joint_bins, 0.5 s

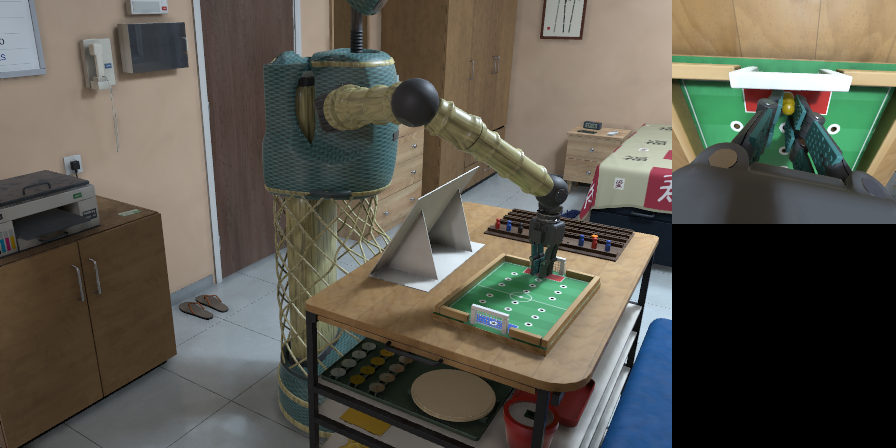R joints 109 47 44 98 100 57 -18, 751 -338 40, 0 0 -100, 87 -49 0, 14. Torso joints 726. Base. Camera 827 -1996 749, -37 86 -34, 92 39 -1

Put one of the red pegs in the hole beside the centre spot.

130 129 128 129 129 130 128 65 128 128 128 128
